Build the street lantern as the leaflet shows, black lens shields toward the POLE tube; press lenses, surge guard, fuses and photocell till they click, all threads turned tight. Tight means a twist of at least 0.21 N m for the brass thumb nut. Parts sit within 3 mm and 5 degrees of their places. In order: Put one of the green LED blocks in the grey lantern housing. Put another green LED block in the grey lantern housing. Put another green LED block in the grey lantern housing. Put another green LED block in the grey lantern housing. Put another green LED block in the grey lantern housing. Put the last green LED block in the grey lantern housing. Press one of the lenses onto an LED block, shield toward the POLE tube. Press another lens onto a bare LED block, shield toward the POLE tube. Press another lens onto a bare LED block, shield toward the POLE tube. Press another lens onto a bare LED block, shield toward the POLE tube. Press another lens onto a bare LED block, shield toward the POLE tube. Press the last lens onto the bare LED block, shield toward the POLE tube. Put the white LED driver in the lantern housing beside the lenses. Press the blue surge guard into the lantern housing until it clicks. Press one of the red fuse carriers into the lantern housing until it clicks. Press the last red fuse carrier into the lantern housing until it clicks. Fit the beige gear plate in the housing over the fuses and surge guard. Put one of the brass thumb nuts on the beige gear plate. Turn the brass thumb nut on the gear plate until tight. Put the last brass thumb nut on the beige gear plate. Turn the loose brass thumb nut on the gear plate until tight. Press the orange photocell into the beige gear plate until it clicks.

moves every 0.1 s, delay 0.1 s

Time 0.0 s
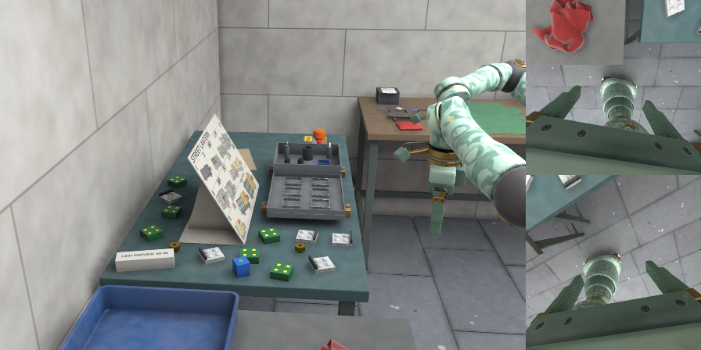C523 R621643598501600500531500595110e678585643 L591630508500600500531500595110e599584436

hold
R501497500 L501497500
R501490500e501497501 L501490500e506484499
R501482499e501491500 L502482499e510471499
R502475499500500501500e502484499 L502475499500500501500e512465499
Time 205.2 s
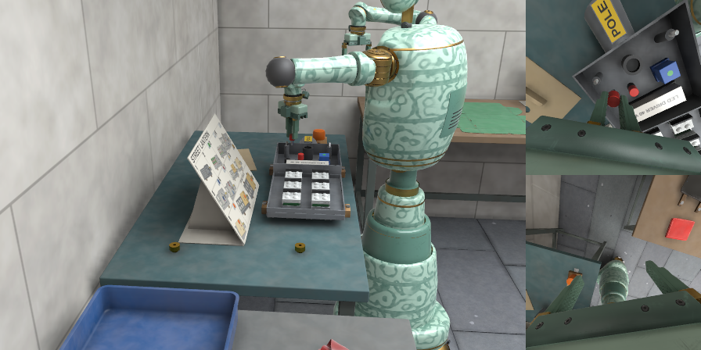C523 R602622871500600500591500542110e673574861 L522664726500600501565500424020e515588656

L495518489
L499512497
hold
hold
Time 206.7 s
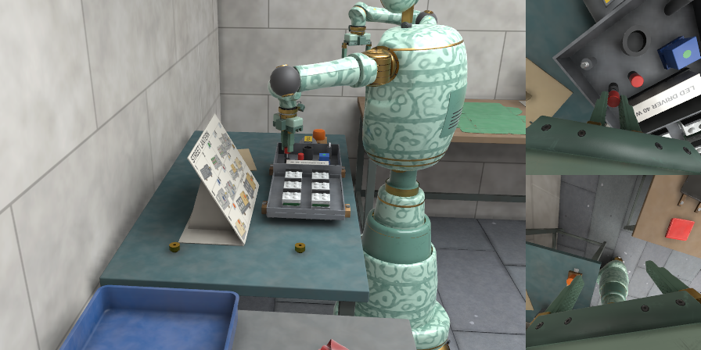C523 R602622871500600500591500542110e673574861 L520672722500600500565500424020e515591654

L501506500
hold
L501504500
L500502500
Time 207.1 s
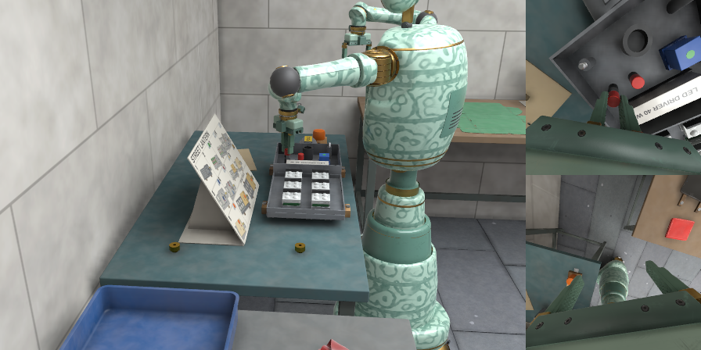C523 R602622871500600500591500542110e673574861 L520674722500600500565500424020e515592655

hold
hold
L500503500
L500507500
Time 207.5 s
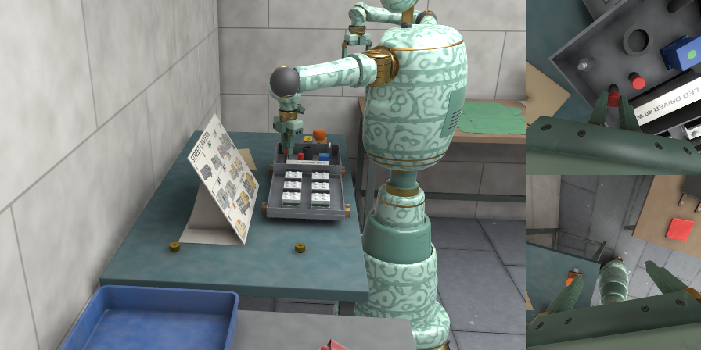C523 R602622871500600500591500542110e673574861 L520674722500600500565500424020e515592655

L500510500
L500512500
L500512500
L500514500
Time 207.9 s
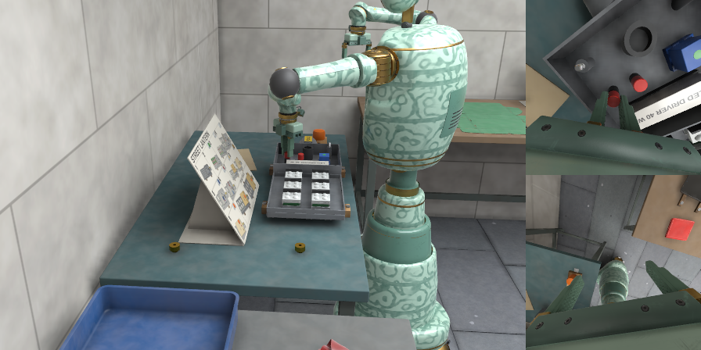C523 R602622871500600500591500542110e673574861 L520677722500600500565500424020e515594655

L500513500
L500510500
L500506500
L500503500
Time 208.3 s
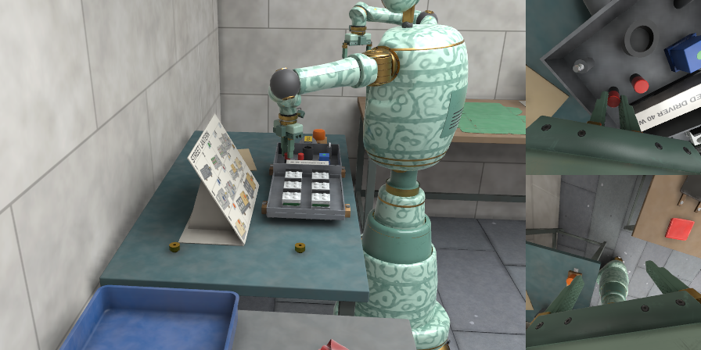C523 R602622871500600500591500542110e673574861 L520677722499600500565500424020e515594655

L500500500
L500498500
L500497500
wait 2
L500497500500500501514
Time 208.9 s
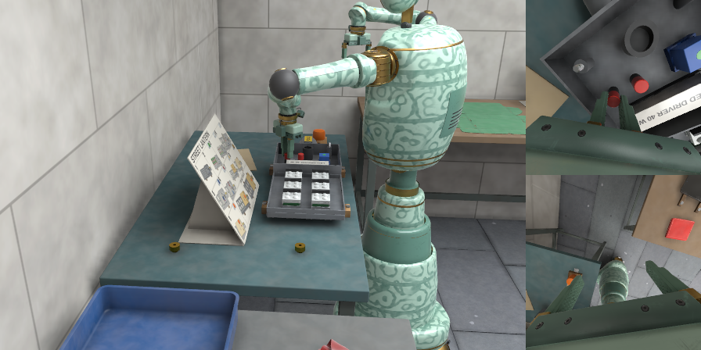C523 R602622871500600500591500542110e673574861 L520677722500600500565500424020e515594655

hold
hold
hold
L501493500e500495498
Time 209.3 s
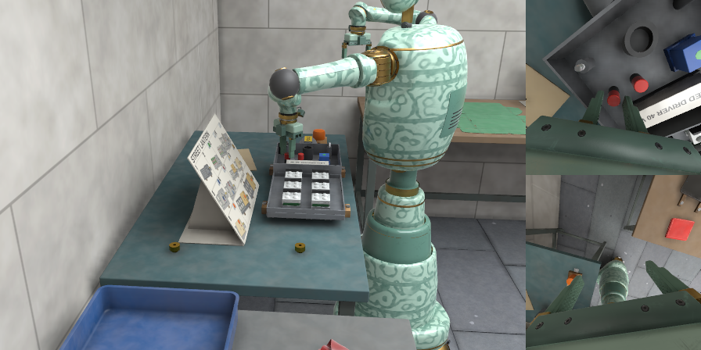C523 R602622871500600500591500542110e673574861 L520676722499600500565501424034e515594655

L501481500e500487496
L496472503500497500512
L490472508500490499500
L481480515500485499500
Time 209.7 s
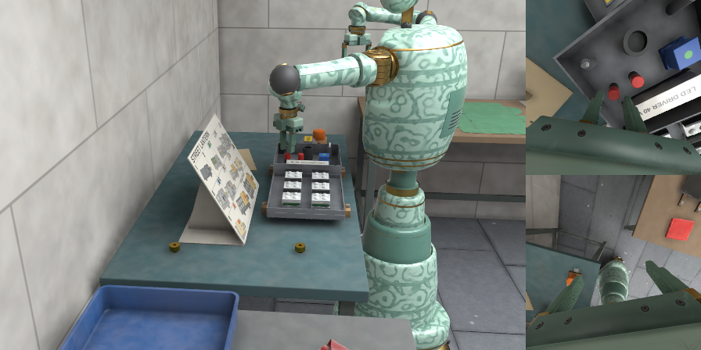C523 R602622871500600500591500542110e673575861 L519668723499600500567501426046e515588655

L475492520500482500500
L471501523500481500500
L470506525500481500500
L470508525500481500500
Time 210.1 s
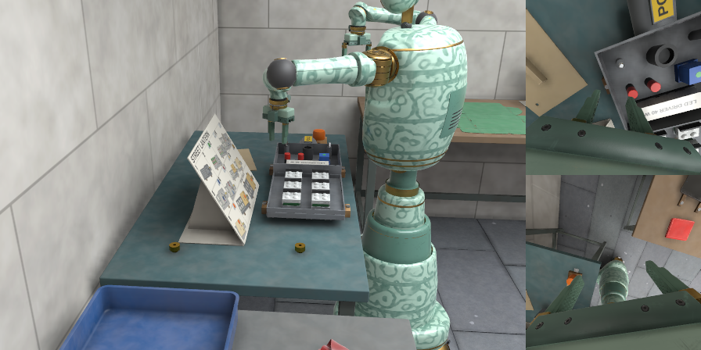C523 R602622871500600500591500542110e673574861 L508665731500600500584500446046e512587664

L469510525500481501500
L469511525500481501500
L469512526500481500500
L469512526501481500500
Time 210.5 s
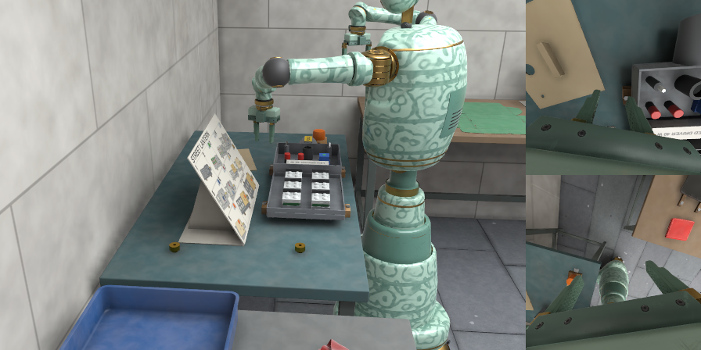C523 R602622871500600500591500542110e673574861 L495670741500600500596500471046e509590677

L469514525500481501500
L470514524500481501500
L471514523500481501500
L475512520501482501500
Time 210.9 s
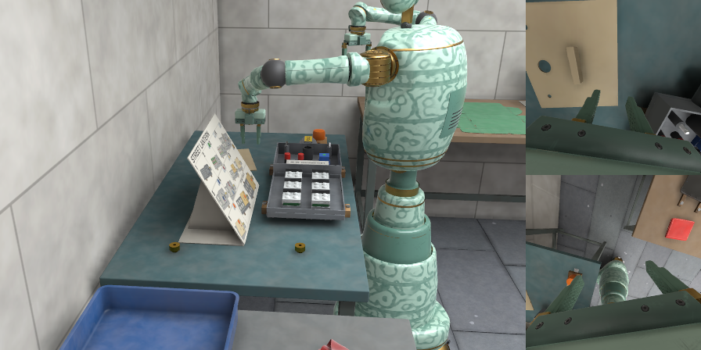C523 R602622871500600500591500542110e673574861 L483675752501600500600499498046e509595692

L482510514501486501500
L490506508500491501500
L496502503
hold
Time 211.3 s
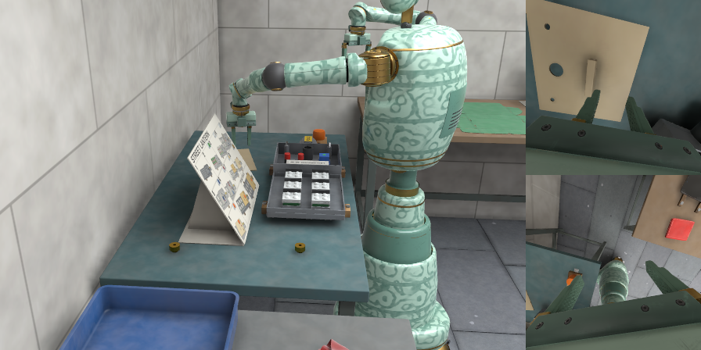C523 R602622871500600500591500542110e673574861 L476679757500600500599500516046e510598699

L500500499
hold
B502501500
B506504500
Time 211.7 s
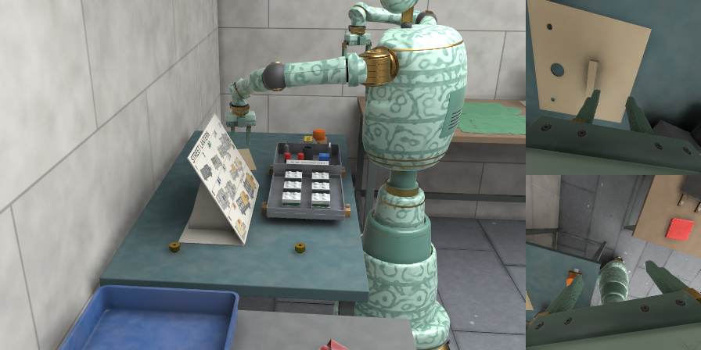C523 R602622871500600500591500542110e673575861 L476679757500600500599500516046e510598698

B512507500
B517511500
B520512501
B519512501
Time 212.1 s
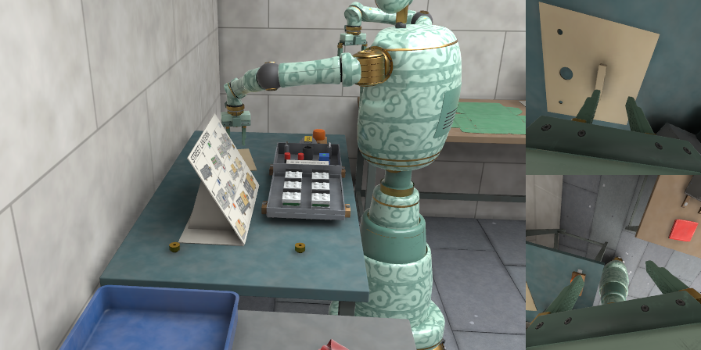C523 R594622872500600500591500542110e665575861 L468679757500600500599500516046e502598699

B515509500
B509506500
hold
hold
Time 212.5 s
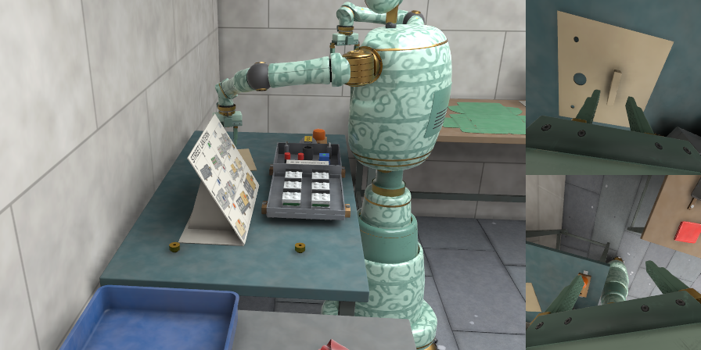C523 R588622872500600500591500542110e660574862 L463679757500600500599500516046e497598699

hold
hold
hold
hold
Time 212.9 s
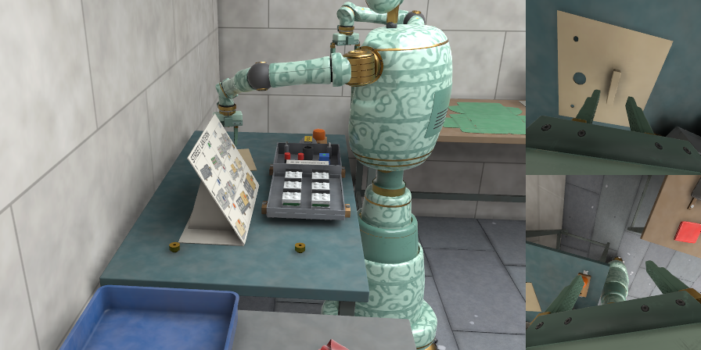C523 R589622872500600500591500542110e660575862 L463679757500600500599500516046e497598699

hold
L501507500
L501513500500499500500
L500511500
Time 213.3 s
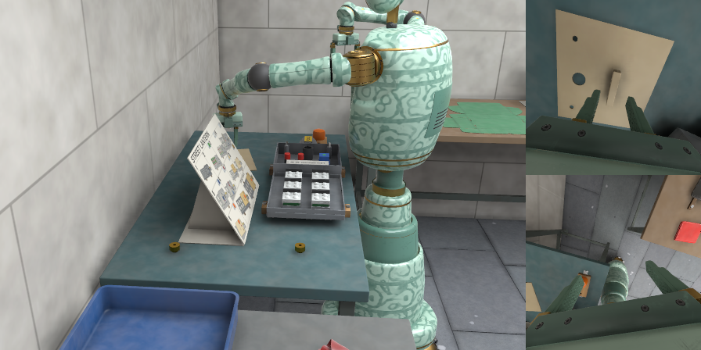C523 R589622872500600500591500542110e660575862 L464682757500600500599500516046e498600700

hold
hold
hold
hold
L501508499
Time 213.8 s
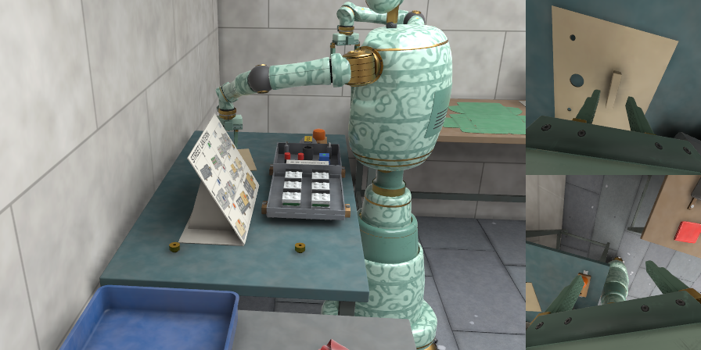C523 R589622872500600500591500542110e660574862 L463683757500600500599500517046e498600700

L501516498
L501520498
L501517499
L501514500
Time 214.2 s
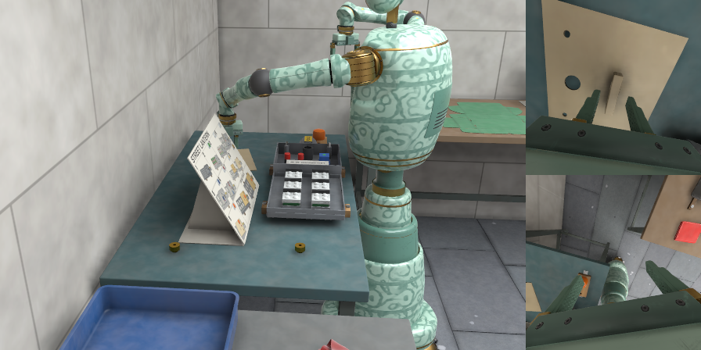C523 R589622872500600500591500542110e660575862 L464690757500600500599500517046e499605701

L500509500
L500504499
hold
hold
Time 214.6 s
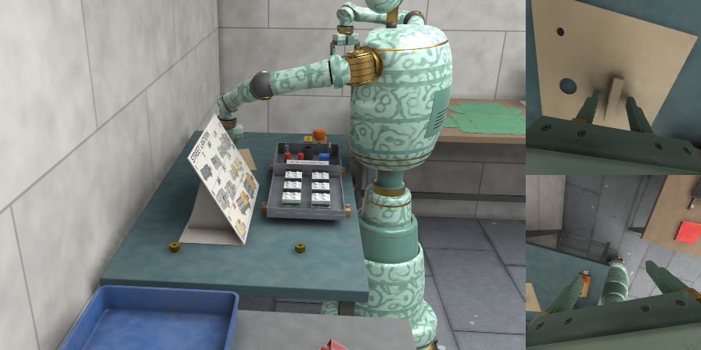C523 R589622872500600500591500542110e660574862 L464692757500600500599500517046e499606702

L500500500500500500460
L500500500500500500460
L501500500500500500460
hold
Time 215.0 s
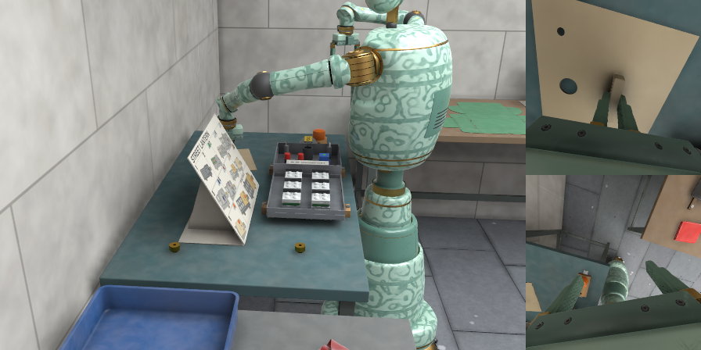C523 R589622872500600500591500542110e660575862 L464693757500600500599500517015e499606702

hold
hold
L500485500
L501470500500501500500
L502457501501504500500
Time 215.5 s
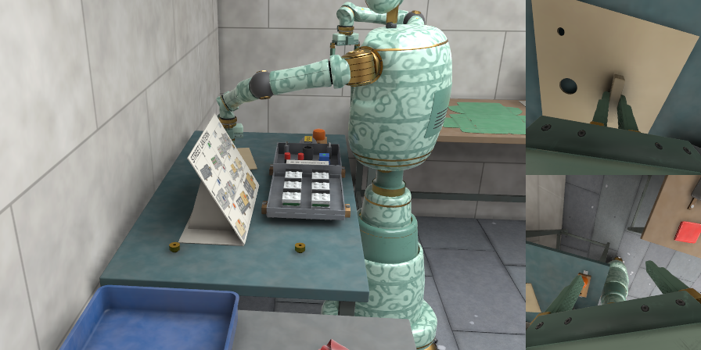C523 R589622872500600500591500542110e660575862 L464687757500600500599500516015e498603700

L507454502501508500500e493471489
L514460505500513500500
L522471509499517500500
L528480511500519500500
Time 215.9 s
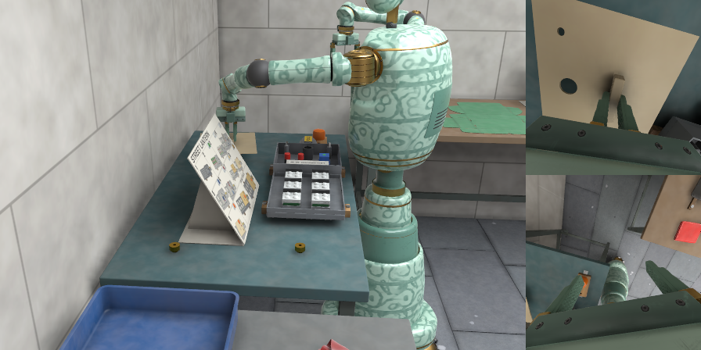C523 R589622872500600500591500542110e660575862 L469672759500600500600500499015e497594696

L530482512500519500500
L530485511500519500500
L531486513500519500500
L533488513500520500500
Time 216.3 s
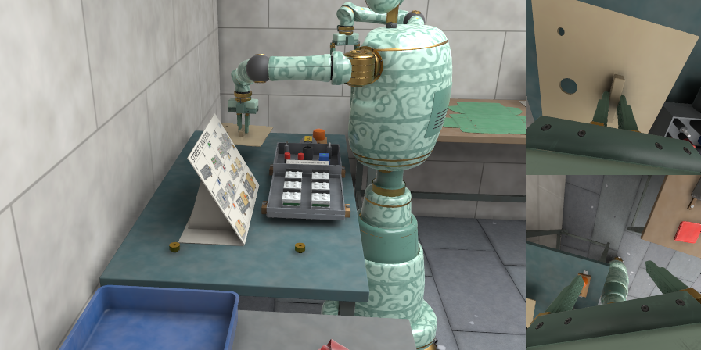C523 R589622872500600500591500542110e660575862 L481666764499600500596500472015e496590696

L533488513500519500500
L533489512500519499500
L533490513500519499500
L533491513500519500500
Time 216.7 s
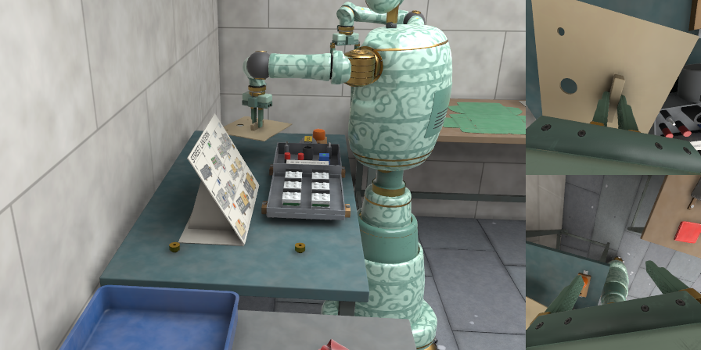C523 R589622872500600500591500542110e660575862 L495662770500600500584500446015e497588700

L534491513500519500500
L534491513501519500500
L533492513501519500500
L533493512500519500500e505494518
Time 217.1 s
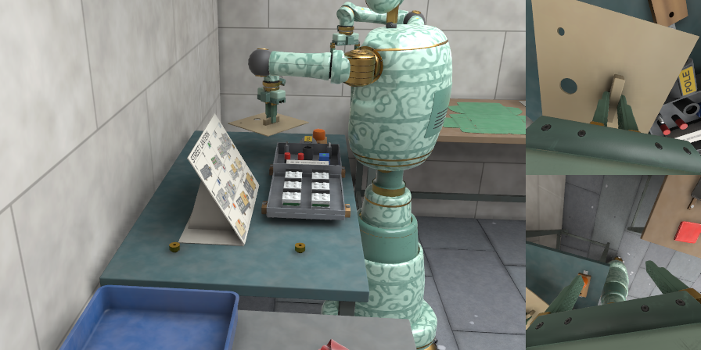C523 R589622872500600500591500542110e660575862 L509659776499600500566501425015e498587706

L533493512500519499500
L532493513500519499500
L533493513500519500500
L533494512500519500500
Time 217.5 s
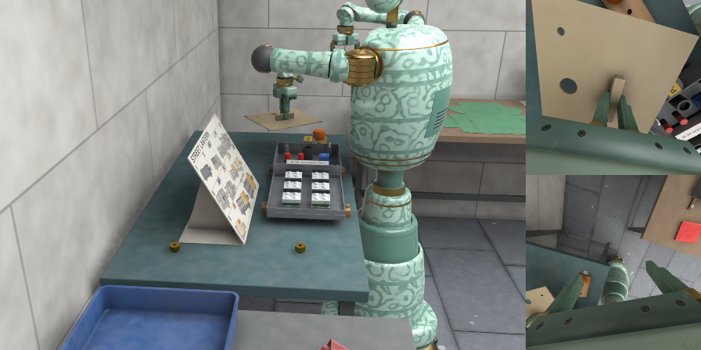C523 R589622872500600500591500542110e660574862 L522657781500600500543500410015e501586714

L532494512501519500500
L531495512501519500500
L530495512500518500500
L529495511500518500500
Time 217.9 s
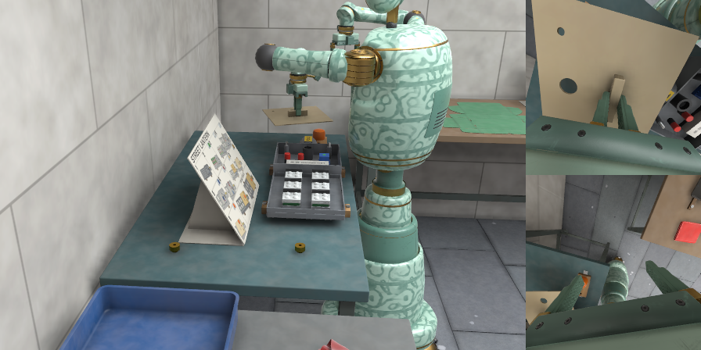C523 R589622872500600500591500542110e660574862 L535655786500600500517500401015e504586722

L526496510500518500500
L519498507501516500500
L513499504501512499500
L506499502500506499500
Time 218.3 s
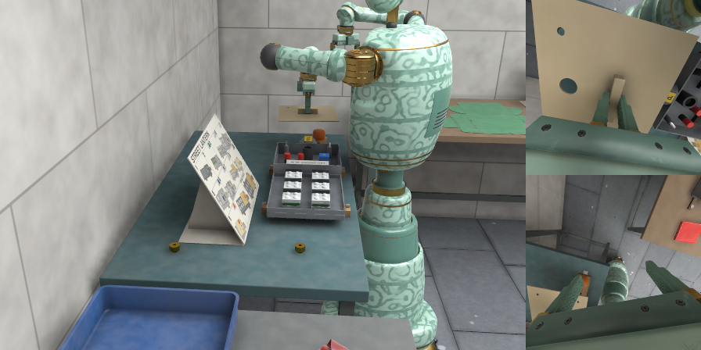C523 R589622872500600500591500542110e660574862 L543654790500600500494500400015e507587728

L502499500500502500500
hold
hold
hold
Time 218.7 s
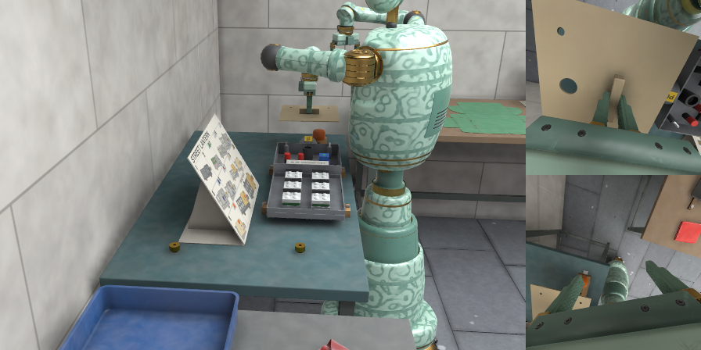C523 R589622872500600500591500542110e660574862 L544654790500600500492500400015e508588728

B498504500
B494510500
B490517500
B486524500
B482531500
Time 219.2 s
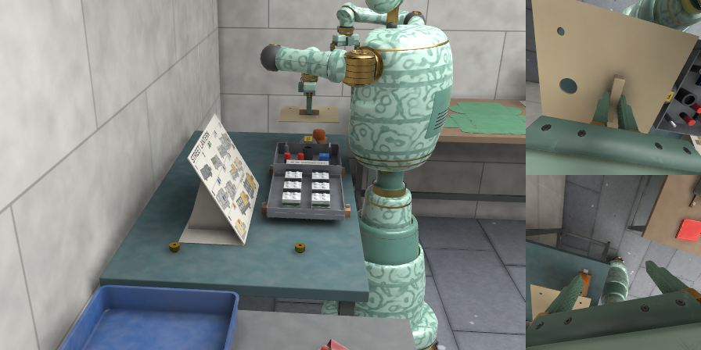C523 R589622867500600500591500542110e660574854 L544655785500600500492500400015e507588721

B479537500
L500498499 B476542500
B475544499
B472547499
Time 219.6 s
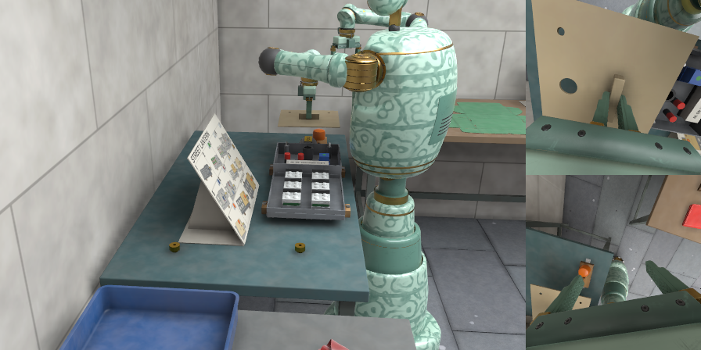C523 R587622848500600500591500542110e658574835 L542654766500600500492500400015e505587702

B472548500
B472549500
B473548500
B473546499
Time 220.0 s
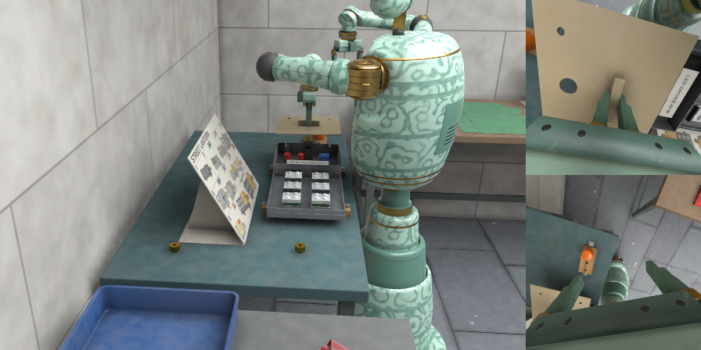C523 R585622825500600500591500542110e656574812 L540654743500600500492500400015e504587679

B475542500
B478538500
B481533500
B485526500
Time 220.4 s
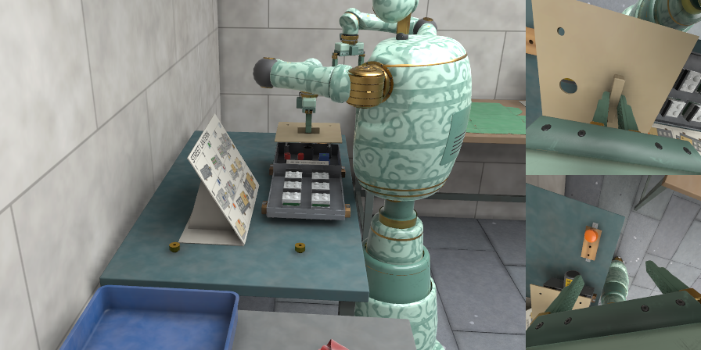C523 R584622805500600500591500542110e655574793 L539654723500600500492500400015e502587660

B489520500
B493512500
hold
hold
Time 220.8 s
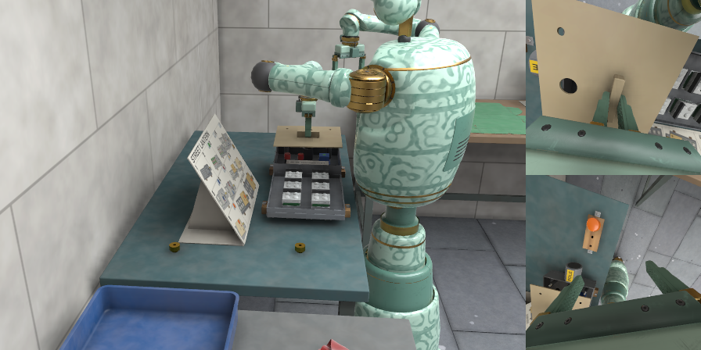C523 R583622797500600500591500542110e655574787 L538654715500600500492500400015e502587654

hold
hold
hold
L500510497
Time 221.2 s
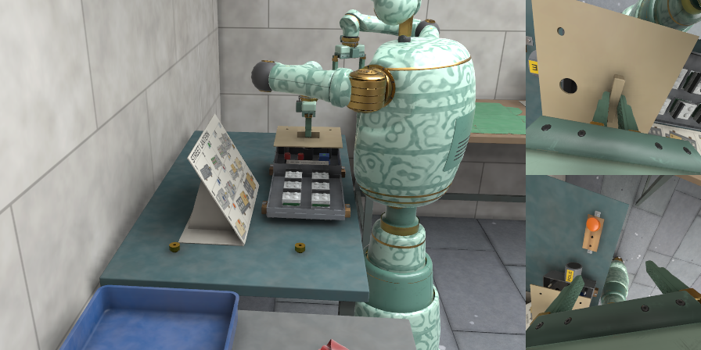C523 R583622797500600500591500542110e655574787 L538654716500600500492500400015e502587654

L500521496
L500524496
L500517498
L500508499
